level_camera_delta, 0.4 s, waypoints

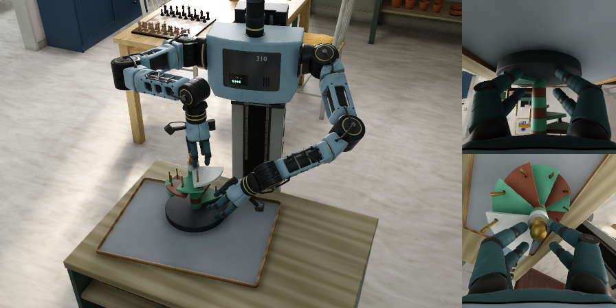R -102 871 1170, 1 100 0, -25 0 97, 33, tips 18 -25 131, 19 25 131, -19 26 131, -19 -25 131. L -50 1032 1141, -67 70 23, -32 0 -95, 48, tips 19 32 131, 19 -32 131, -19 -32 131, -19 32 131. Base. Camera 1889, -1 59 81, 100 1 0

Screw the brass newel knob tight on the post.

R496502506500452500499t500500500i500500500m500500500r500499500 L500506500500500500499t501500500i500501501m500500500r500500500 B500500500
